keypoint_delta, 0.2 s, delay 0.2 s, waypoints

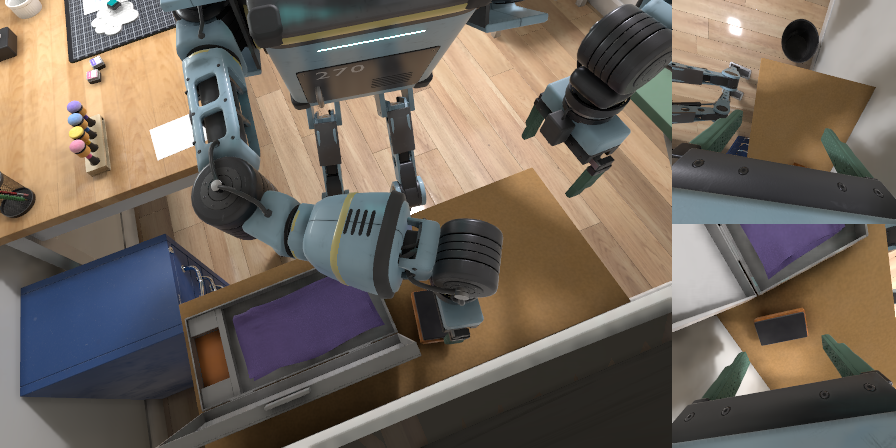R 102 629 148, 1 100 0, -13 0 99, 101. L 283 544 351, 0 100 0, 35 0 -94, 110. Base. Camera 717, -10 90 42, 99 11 0

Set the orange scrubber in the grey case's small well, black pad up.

R497516498501499500499499500 L499501500501499499501501499 B501500500
